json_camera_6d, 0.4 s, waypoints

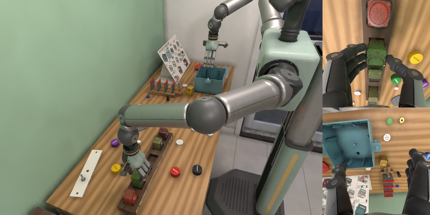R 324 -304 1353, 5 79 61, -36 58 -73, 126, tips 0 -75 145, 23 74 147, 0 74 147, -23 74 147. L -105 283 882, 6 80 60, -93 -18 33, 40, tips 0 29 145, 23 -28 146, 0 -29 147, -23 -27 146. Base. Camera 859, -5 -80 -60
{"right": {"position": [0.324, -0.304, 1.353], "rotation": [0.930, 0.187, -0.317, -0.364, 0.579, -0.730], "gripper": 0.126, "thumb": [0.000, -0.075, 0.145], "index": [0.023, 0.074, 0.147], "middle": [0.000, 0.074, 0.147], "ring": [-0.023, 0.074, 0.147]}, "left": {"position": [-0.105, 0.283, 0.882], "rotation": [-0.375, 0.576, -0.727, -0.925, -0.182, 0.333], "gripper": 0.040, "thumb": [0.000, 0.029, 0.145], "index": [0.023, -0.028, 0.146], "middle": [0.000, -0.029, 0.147], "ring": [-0.023, -0.027, 0.146]}, "base": [0.000, 0.000, 0.000]}

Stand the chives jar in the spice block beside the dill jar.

{"right": {"position": [0.323, -0.304, 1.353], "rotation": [0.930, 0.187, -0.316, -0.364, 0.578, -0.730], "gripper": 0.126, "thumb": [0.000, -0.075, 0.145], "index": [0.023, 0.074, 0.147], "middle": [0.000, 0.074, 0.147], "ring": [-0.023, 0.074, 0.147]}, "left": {"position": [-0.105, 0.290, 0.887], "rotation": [-0.375, 0.576, -0.727, -0.925, -0.182, 0.333], "gripper": 0.025, "thumb": [0.000, 0.019, 0.142], "index": [0.023, -0.024, 0.145], "middle": [0.000, -0.020, 0.145], "ring": [-0.023, -0.022, 0.145]}, "base": [0.000, 0.000, 0.000]}
